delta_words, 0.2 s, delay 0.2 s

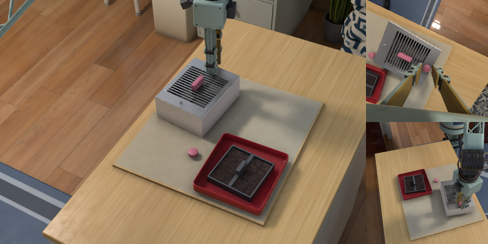R 38 1081 1258, 0 100 0, 24 0 97, 35. Camera 2001, -3 73 69, 100 5 0

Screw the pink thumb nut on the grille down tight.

R right 0 tipaway 0 close 15
